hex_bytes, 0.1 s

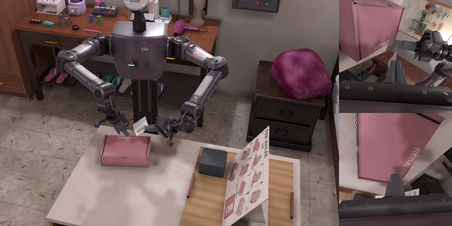R -200 1315 1455, 38 91 15, -37 0 93, 0. L -94 1267 1440, -85 39 34, -47 -87 -17, 0. Base. Camera 1450, 1 63 78, 100 -1 0

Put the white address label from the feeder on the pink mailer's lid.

7F67FF802800800800FFD7FA7FC7F8800800800FED86F903746
